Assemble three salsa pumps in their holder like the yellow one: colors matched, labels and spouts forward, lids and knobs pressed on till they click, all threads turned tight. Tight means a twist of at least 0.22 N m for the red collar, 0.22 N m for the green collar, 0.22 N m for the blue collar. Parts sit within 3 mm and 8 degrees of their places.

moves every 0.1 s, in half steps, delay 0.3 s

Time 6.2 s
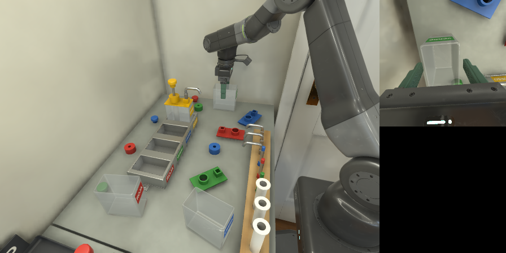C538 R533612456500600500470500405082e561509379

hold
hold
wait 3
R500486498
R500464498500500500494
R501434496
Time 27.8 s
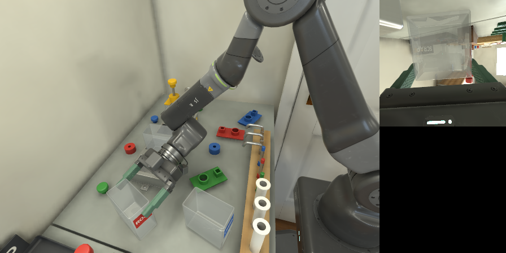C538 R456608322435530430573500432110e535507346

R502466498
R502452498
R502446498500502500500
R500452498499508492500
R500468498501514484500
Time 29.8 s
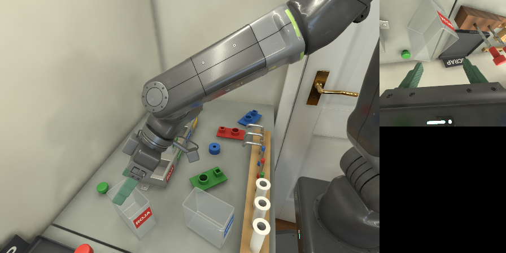C538 R456593320440576475506473404082e563489320

R507504497501528472500
R506506499501526472500
R506506499501526474500
R507506497501528474500
R509506496501528472500
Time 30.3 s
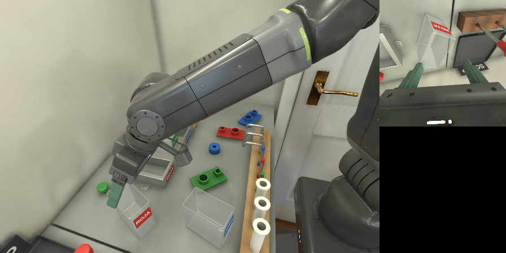C538 R457594319460591490472478407082e559491317

R509504496501526472500
R507502495501526472500
R507500495501526472500
R509498496501526474500
R509496497500522478500
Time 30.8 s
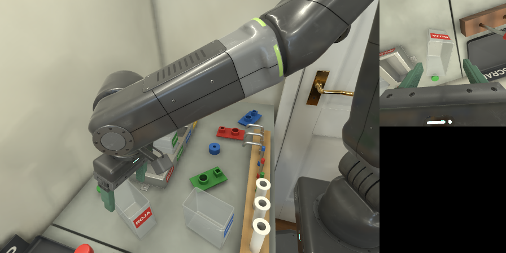C538 R459595318481598498448488416082e551494314

R507496497501518482500
R504498499502512488500
hold
hold
R504498501
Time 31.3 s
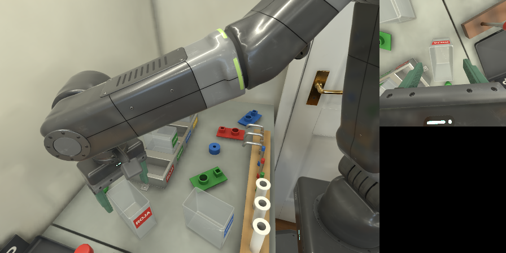C538 R460595317500600501432500427082e544498313

hold
R499510504
R494530511498500500500
R489552516
R487564518
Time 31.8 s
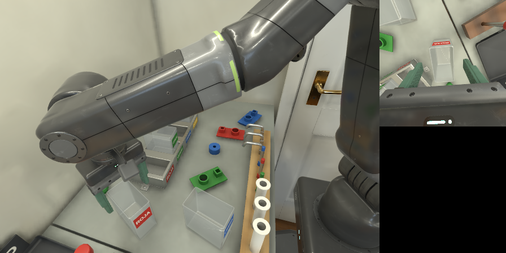C538 R460596317500600501432500427082e544498313

R489558514
R494544509500498502500
R499526504
hold
R502500500
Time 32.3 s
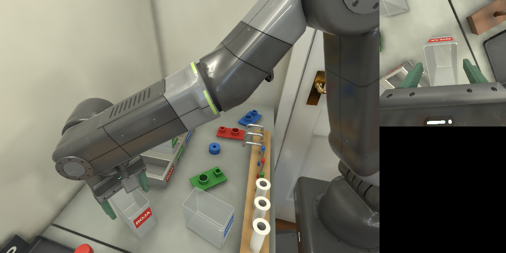C538 R456610321500600500432500427082e535503313

hold
hold
R502498500500500500471
hold
hold
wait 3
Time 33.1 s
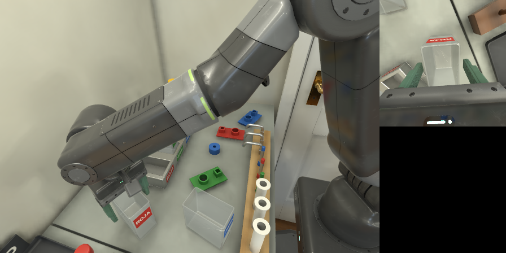C538 R456612321500600500432500427058e535504313

R504488501
R504470501500500500494
R502444502
R501420504
R505412519500494500500
R508422544500486500500
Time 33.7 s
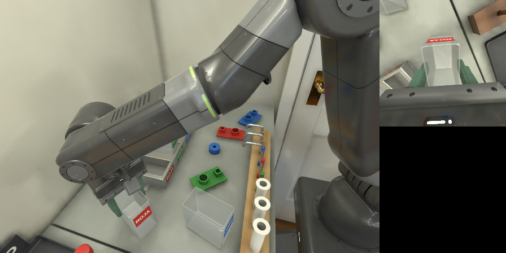C538 R456608321500600500432500427058e537502314

R510446571500480500500
R511470587500474500500
R513488596500470500500
R515494598500470500500
R513502596500470500500
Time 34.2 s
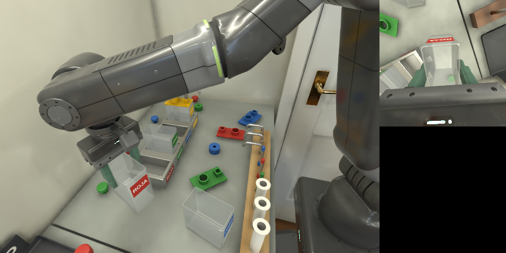C538 R458590332500600500441500419058e543498319

R512514590500472500500
R510526571502478500500
R507532540502488500500
R503526515
hold
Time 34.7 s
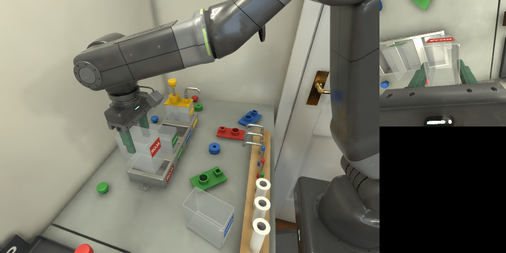C538 R461592358500600499466499406058e542499329

R502502498500500500500
R502498498
hold
R502506498
R502524498500498500500
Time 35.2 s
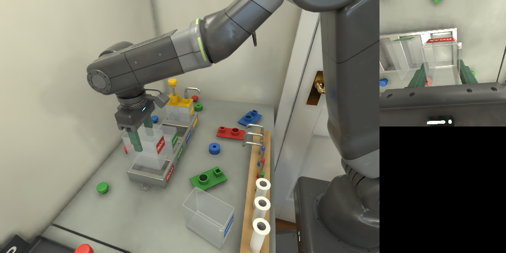C538 R461596360500600500468500405058e541500330

R500534498500496500500
R500532498
R502532498
R504538499
R502538500
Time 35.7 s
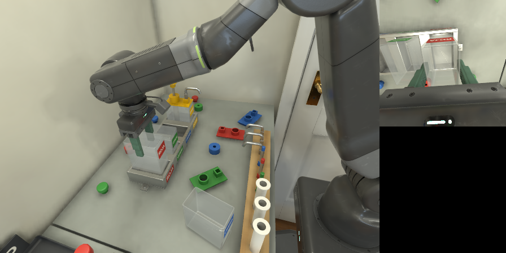C538 R461602360500600500470500405058e538502330

R502530500
R502518500
hold
hold
R502502498500500500513
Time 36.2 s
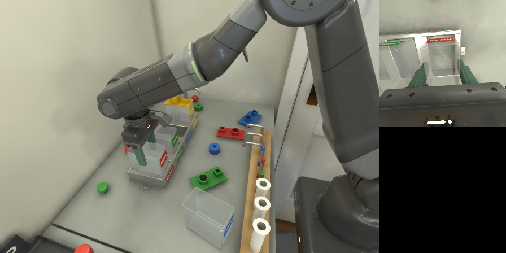C538 R461611360500600500470500405058e535504331

hold
hold
R502500500
hold
hold
hold
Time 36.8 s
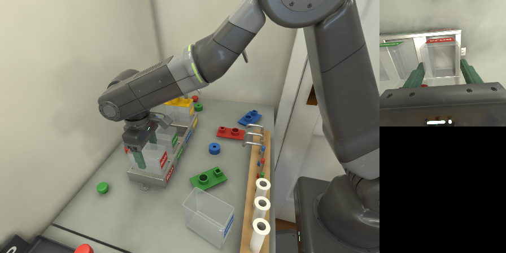C538 R461611360500600500470500405071e535504331

R502478500
R502452498
R505424497
R512412490500502500511
R530420471500506500500
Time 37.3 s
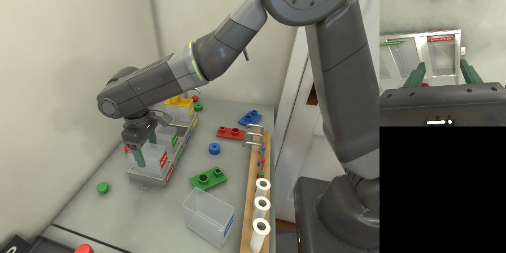C538 R461606360500600500470500405071e537503331

R550442450500508500500
R565470434500510500500
R570490427500512500500
R572500426500514500500
R574502426498514500500
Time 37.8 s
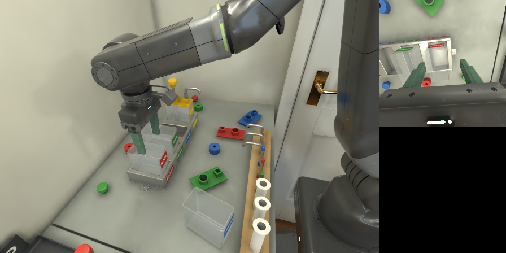C538 R470589350500600500465500406082e552494325

R574502426498514498500
R574500426500512500500
R575500424500512500500
R575502424498512500500
R570506427498514500500
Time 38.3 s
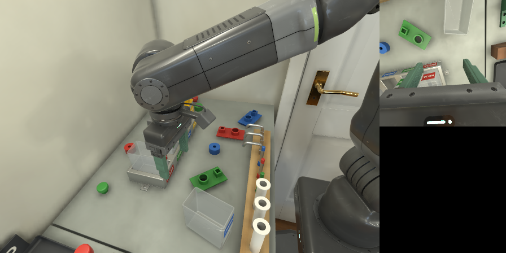C538 R489590330500600500453500412082e570487318

R565510433500512500500
R549520452500508498500
R529526473498504498500
R510518490498502500500
R502506498
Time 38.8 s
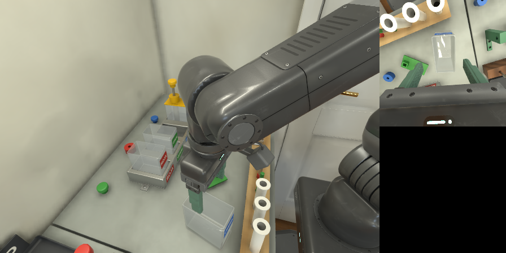C538 R507593311500600501444500417082e585485317

hold
hold
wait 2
R500500500
hold
R500500500
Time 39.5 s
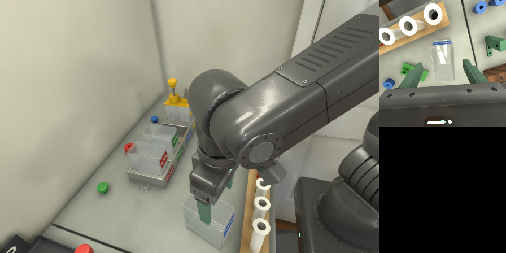C538 R508595310500600500443500418082e585485316

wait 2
R493522507
R484546511
R479560513
R482562511
R490552508
R495538505
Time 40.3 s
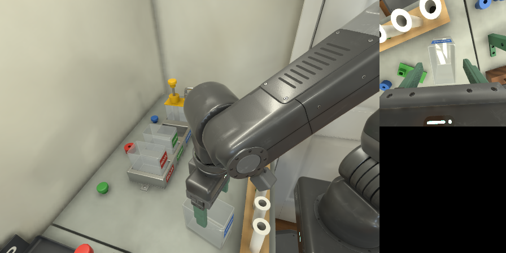C538 R505603312500600500443500418082e576486315

R500518502
hold
hold
R502500502
R502500502500500500472
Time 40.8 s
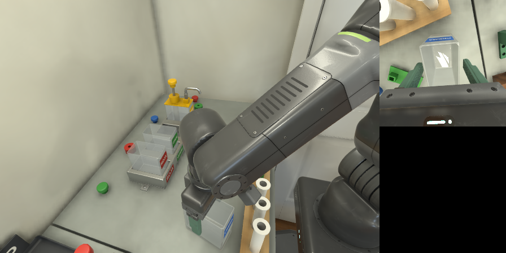C538 R503612313500600500443500418082e569488313

hold
hold
hold
hold
hold
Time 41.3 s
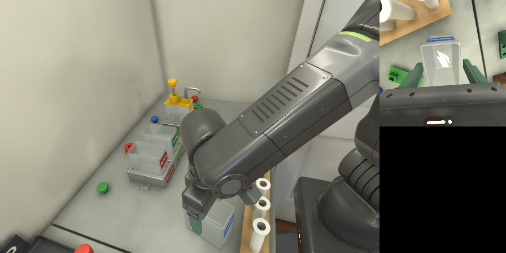C538 R503612313500600500443500418060e569488313

R500494500
R500474500500500500494
R502448500
R501418506
R497400516
R488406545500496500500
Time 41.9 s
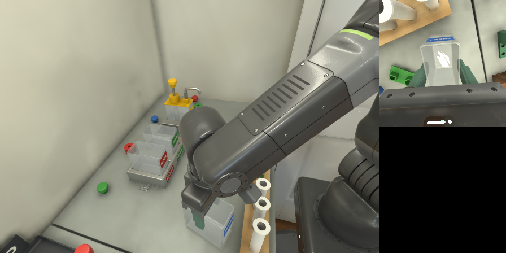C538 R503608313500600500443500418058e573487314

R479426571500492500500
R471448592500492500500
R467460602502492500500
R467466604502490500500
R467468604502490498500
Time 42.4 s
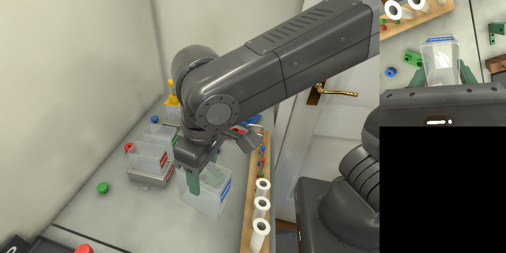C538 R500586324500600499446499416058e581485319

R467468604502492500500
R467472602502492500500
R469482602500490500500
R469494604500490500500
R469500606502490500500
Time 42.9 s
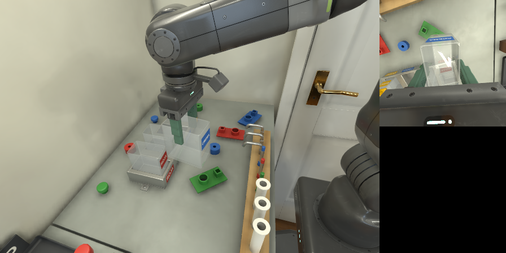C538 R491577352500600500453500412058e572487324

R467500606502490500500
R467498606502490500500
R467500606502492500500
R473512591500492500500
R479528573500494502500
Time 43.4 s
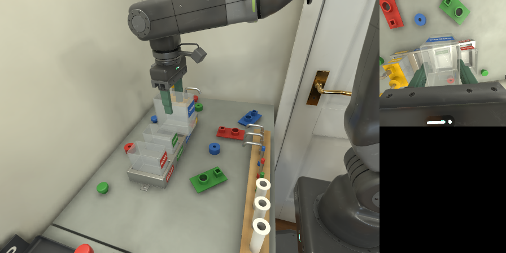C538 R481576384500600500463500407058e557493336

R484556556502494502500
R489580541502496500500
R494580523
R499558508
R502528500
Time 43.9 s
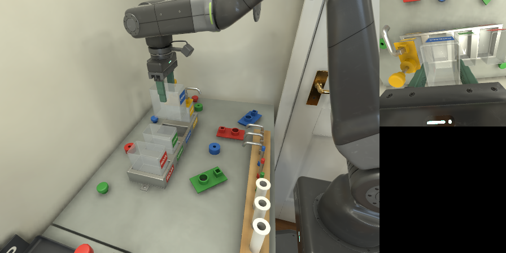C538 R476588403500600500468500405058e545501348

hold
hold
hold
hold
hold
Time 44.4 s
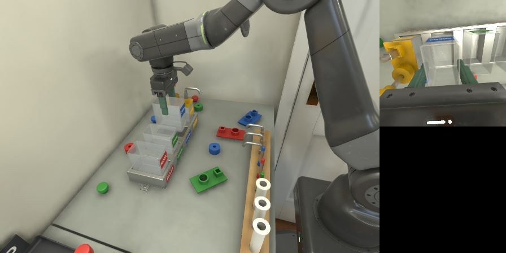C538 R475596404500600500468500405058e542503350

R503496496
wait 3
R500514498500498500500
R501530496
R501536496
R500532498
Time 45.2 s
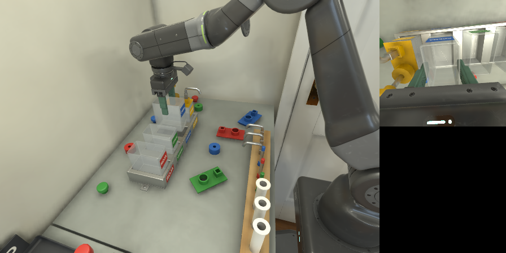C538 R475597404500600500469500405058e542504350

R502536498
R502540498
R502536498
R500526498
hold
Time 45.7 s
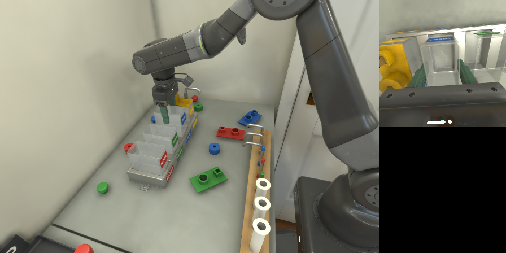C538 R475607404500600500469500405058e539506351

R502500498
hold
hold
R502500498500500500513
hold
hold
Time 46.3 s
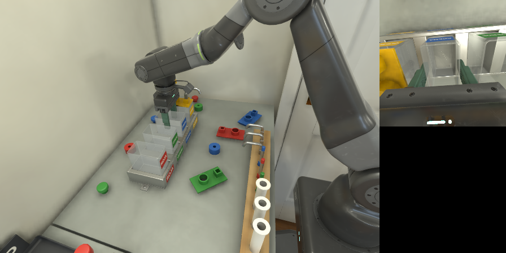C538 R475611404500600500469500405058e538507352

hold
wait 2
R500474500
R500448500
R504420499500498502500
R512406500500496500477
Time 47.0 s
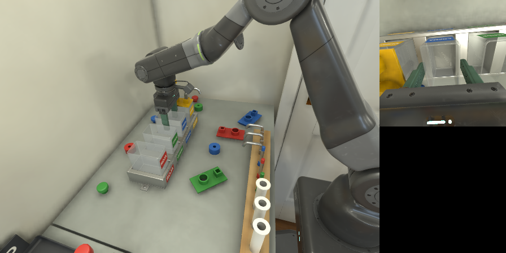C538 R475609404500600500469500405071e538507352

R529400507500490500500
R549408511500484500500
R562422515500480500500
R568438516500478500500
R576464520500476500500
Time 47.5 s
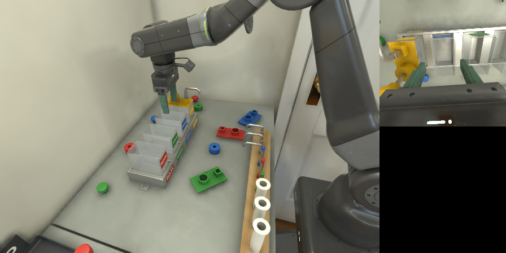C538 R479588405500600500474500403050e548499348

R586486522500472500500
R593498523500470498500
R595502523500470498500
R587522522500472500500
R580544519500474500500
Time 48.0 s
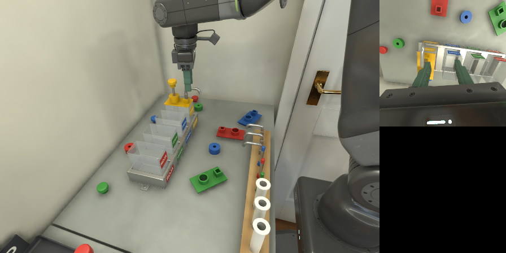C538 R499578410499600500497500400048e563493346

R578558518500474498500
R582562519500472498500
R584562521500472500500
R584562521500472500500
R584564521502472500500
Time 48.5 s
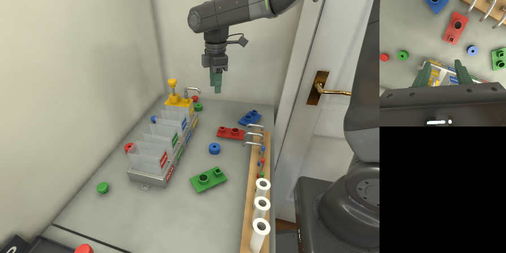C538 R524589416500600499526499403048e570491347

R584564519502472500500
R580566519500474500500
R572566517500476498500
R551556511502484498500
R528544505502492500500
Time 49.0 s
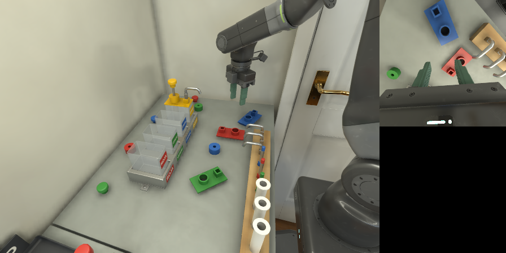C538 R544605422499600499548500412048e574492354

R512524500500496500500
hold
hold
hold
hold
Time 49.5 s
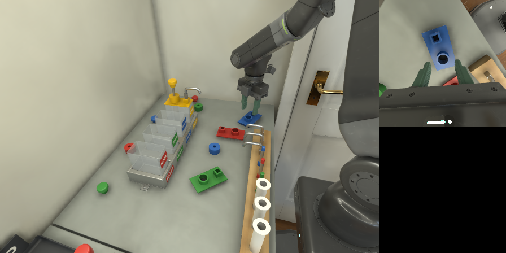C538 R554617424500600499557499418048e573494360

R498512498
R496526497502500500500
R496536497
R498538498502502498500
R500534498
R501524496
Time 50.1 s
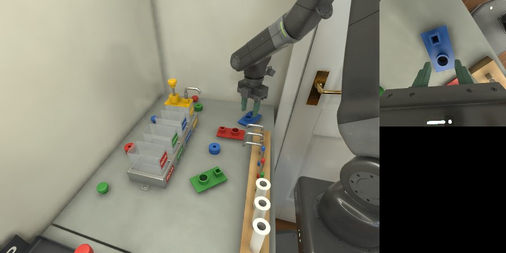C538 R553621424500600500557500418048e571496363

hold
R500500498
R500498498
hold
R500498498500500500467
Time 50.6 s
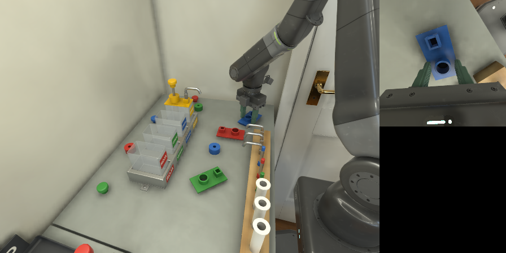C538 R553627424500600501556500417048e569498366

hold
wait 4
R500496498
R500476498
R500452498
R497424495
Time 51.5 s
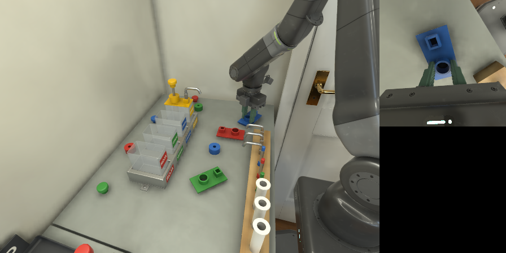C538 R553627424501600500556500417030e569498366

R491406494500504500500
R475400491500510500500
R455406488500518500500
R438418485500524500500
R426426481500528500500
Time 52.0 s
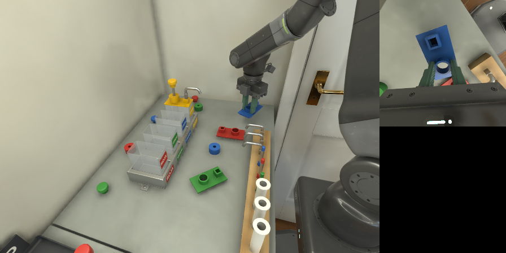C538 R552610424500600501554500416030e575492354

R422428480500530502500
R422430480500532502500
R423430478500532500500
R423432478500530500500
R428442481500528502500
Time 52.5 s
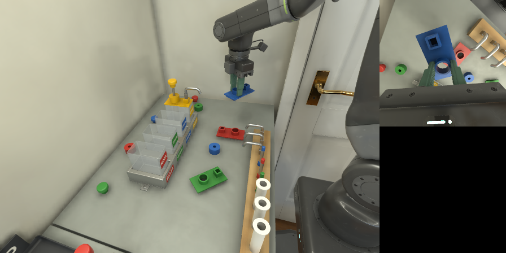C538 R534589420500600501532501405030e574490346

R432458482500528502500
R424478480500530500500
R414492478500532500500
R411498478500536502500
R413500476500536502500
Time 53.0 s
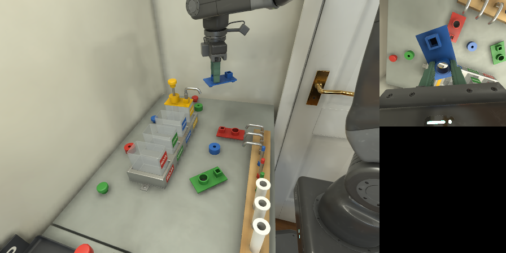C538 R514574415500600501505501400030e568491345

R425506478500530500500
R436514482500526500500
R436534484500526502500
R432552482500528502500
R430566481500528500500
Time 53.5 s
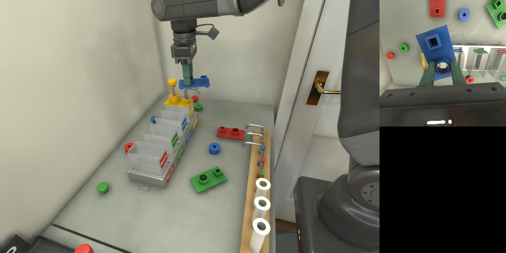C538 R489575409501600500472501404030e555496347

R434568482500526500500
R454558486500518502500
R477544492500510502500
R495522495
R500506498
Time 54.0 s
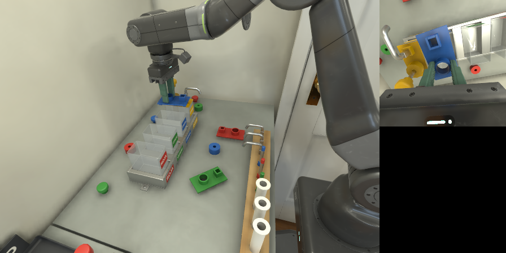C538 R472592405501600500451500413030e541505350

hold
hold
R502514498
R502528498
R500530498500502498500
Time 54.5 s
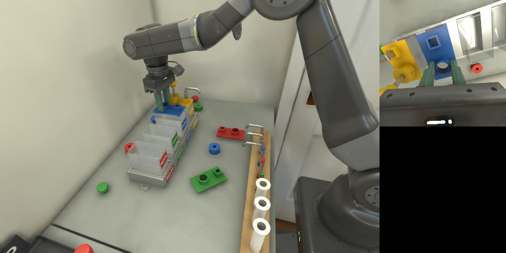C538 R471595405500600500450500414030e539506350

R502524498
R502522498500500500500
R502524498
R502524498
hold
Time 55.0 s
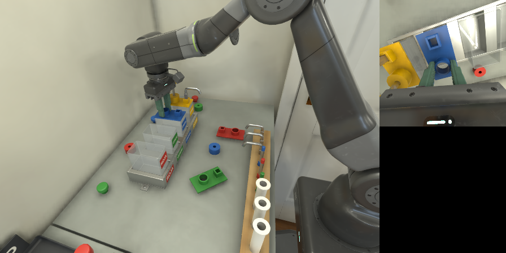C538 R471601405501600500449500414030e538507351

hold
R502512498
R502502498500500500514
R502500498
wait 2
R502498498
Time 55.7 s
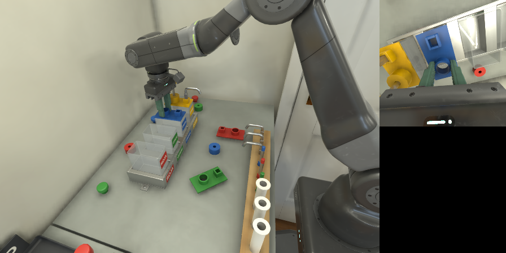C538 R471601405501600500449500414036e538507351

hold
hold
R502476498
R504452499500500500504
R516432499500504500500
R533430498500510500500
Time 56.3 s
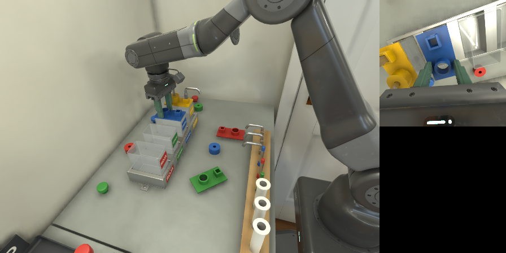C538 R471599405501600500449500414044e538507351

R564454497500518500500
R588488496500526500500
R600514498502530500500
R600528498502530500500
R598536497500530500500
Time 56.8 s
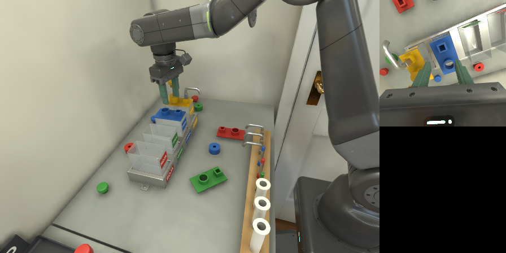C538 R486587405500600500436500423048e550499347

R596540497500530500500
R594544497500528498500
R592548494500528498500
R590550496500528500500
R590550496500526500500
